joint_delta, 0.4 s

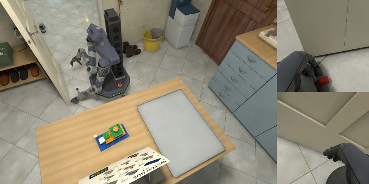R joints -60 53 120 134 -10 -83 -67, 334 -299 322, 0 0 -100, 97 -25 0, 96, tips 15 -12 123, 21 106 124, 4 106 125, -13 107 122, -28 104 102. L joints -4 28 -65 24 -58 -11 149, 515 -10 -4, 9 -47 -88, -98 -20 0, 10, tips 18 -29 106, 18 -64 107, 7 -44 74, -10 -40 66, -22 -39 59. Torso joints 27. Base. Camera 290 1362 1845, -27 -51 -82, -90 43 4

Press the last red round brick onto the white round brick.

R500500499500499499500500 L499499500499498500503499t499503500i501506501m500500499r500500500l500500500 B500500500
